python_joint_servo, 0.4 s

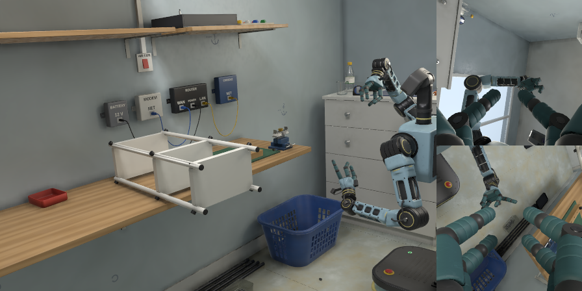R joints 104 37 -44 99 -51 96 -156, 331 -54 1036, -5 69 -72, 50 65 58, 29, tips 18 -23 131, 19 23 131, -19 23 131, -19 -22 131. L joints -27 11 -6 116 -35 58 -92, 374 92 722, 45 -65 61, 12 73 68, 112, tips 19 92 115, 19 -92 115, -19 -18 131, -19 18 131. Torso joints 391. Base. Camera -626 1865 1346, 71 -66 -23, -69 -72 -8
right.servo_j([1.819, 0.648, -0.766, 1.734, -0.890, 1.683, -2.716])
right.gripper.move(0.029)
right.move_thumb(0.018, -0.023, 0.131)
right.move_index(0.019, 0.023, 0.131)
right.move_middle(-0.019, 0.023, 0.131)
right.move_ring(-0.019, -0.022, 0.131)
left.servo_j([-0.466, 0.184, -0.103, 2.021, -0.604, 1.006, -1.607])
left.gripper.move(0.112)
left.move_thumb(0.019, 0.092, 0.115)
left.move_index(0.019, -0.092, 0.115)
left.move_middle(-0.019, -0.018, 0.131)
left.move_ring(-0.019, 0.018, 0.131)
torso.move(0.391)
base.move(0.000, 0.000, 0.000)

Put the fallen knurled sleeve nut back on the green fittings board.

right.servo_j([1.820, 0.645, -0.767, 1.732, -0.891, 1.683, -2.716])
right.move_thumb(0.019, -0.023, 0.131)
right.move_index(0.019, 0.024, 0.131)
right.move_middle(-0.019, 0.023, 0.132)
left.servo_j([-0.466, 0.184, -0.102, 2.020, -0.602, 1.007, -1.606])
left.move_middle(-0.019, -0.019, 0.131)
base.move(0.002, -0.067, 0.022)
